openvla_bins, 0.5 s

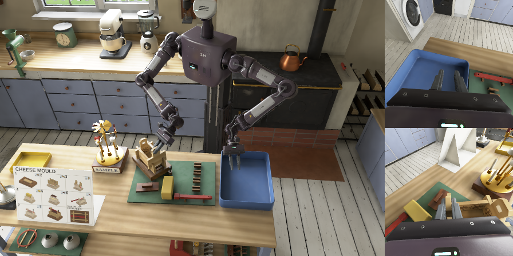R -214 129 1705, -61 79 4, -62 -51 59, 12. L 231 214 1619, 8 99 -15, -100 7 -4, 26. Base. Camera 1409, -2 -75 -66

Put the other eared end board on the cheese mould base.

128 136 136 128 128 128 1 128 128 128 128 128 128 59 128 128 128
